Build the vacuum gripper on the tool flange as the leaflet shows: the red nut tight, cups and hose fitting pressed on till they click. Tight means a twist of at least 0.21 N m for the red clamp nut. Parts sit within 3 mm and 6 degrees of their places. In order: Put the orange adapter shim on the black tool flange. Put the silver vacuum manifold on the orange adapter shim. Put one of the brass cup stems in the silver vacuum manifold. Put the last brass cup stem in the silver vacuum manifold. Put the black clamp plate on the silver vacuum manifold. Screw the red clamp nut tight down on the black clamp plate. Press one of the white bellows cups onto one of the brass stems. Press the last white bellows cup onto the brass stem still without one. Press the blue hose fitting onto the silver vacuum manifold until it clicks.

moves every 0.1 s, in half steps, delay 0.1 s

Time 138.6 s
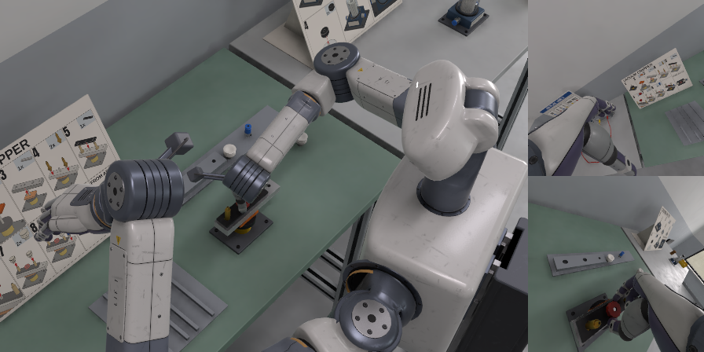C550 R506830515500600500510500599021t510522623i516571625m507544565r490542558l478541552e555769552 L454719408500600500587500451096t515512623i521394624m504394625r487393622l472396602e477733341

R502500499500494500500m500500506l501499503
R501496497500460500500m500501504r500500504l500500503e505458518
R502494499500424500500t501501500r500500502l500500502e519434533
R503494501500406500500m500500502r500500502
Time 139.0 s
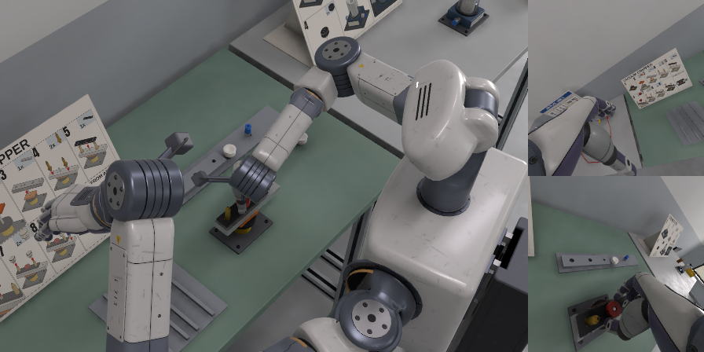C550 R506829515500600500492500600022t514521624i515572625m507543573r490541564l478540557e555766554 L454719408500600500587500451096t515512623i521394624m504394625r487393622l472396602e477733341

R504498500499402498500r500500502
R502498499498402501500r500500502l501500501
R500500500498402501500
R500506500498400501500
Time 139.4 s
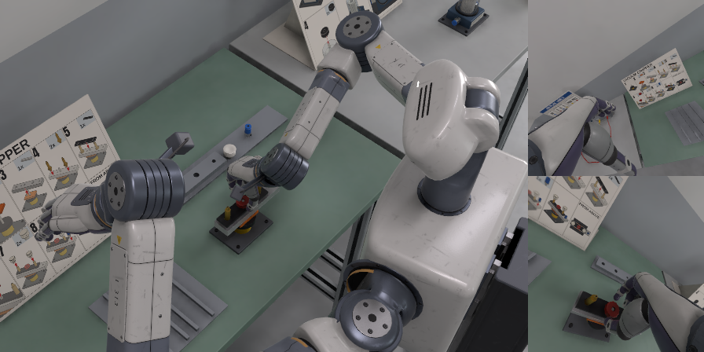C550 R507829515501600500431500572021t515521624i515572625m507543574r490541566l479540559e565756562 L454719408500600500587500451096t515512623i521394624m504394625r487393622l472396602e477733341

R500508500498406501500l500499501e576468530
R501506502498440501500e548474518
R499502503499476503500
hold
